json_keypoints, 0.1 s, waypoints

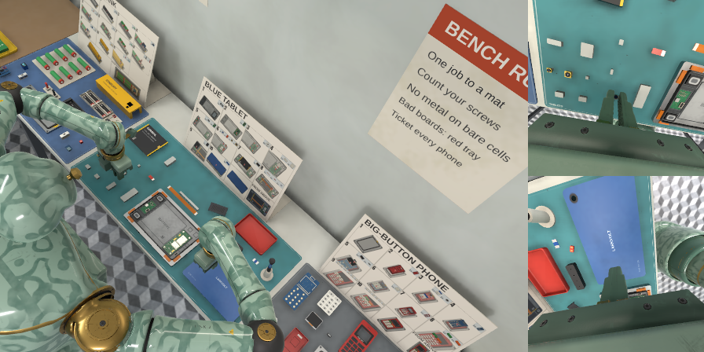R 405 -219 87, 0 0 -100, -100 1 0, 0. L 402 220 52, -1 0 -100, -1 -100 0, 9. Base. Camera 57 -499 1282, 48 27 -84, 68 -72 15
{"right": {"points": [404.9, -218.4, 206.5, 415.0, -218.7, 86.5, 395.0, -218.5, 86.5]}, "left": {"points": [403.3, 220.2, 172.3, 402.4, 205.8, 52.3, 402.5, 235.0, 52.4]}, "base": [0.0, 0.0, 0.000]}

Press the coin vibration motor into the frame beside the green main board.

{"right": {"points": [404.8, -218.8, 206.4, 415.2, -218.8, 86.4, 395.2, -218.7, 86.4]}, "left": {"points": [412.2, 168.9, 172.7, 411.1, 154.8, 52.8, 411.2, 182.3, 52.7]}, "base": [0.1, -0.2, -0.001]}
